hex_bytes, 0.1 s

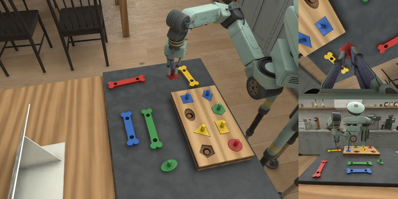R 102 694 790, -1 100 1, -95 -1 30, 14. Base. Camera 822, -1 75 66, 100 1 0

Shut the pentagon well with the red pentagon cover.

9067558018038087EDF0D800800800
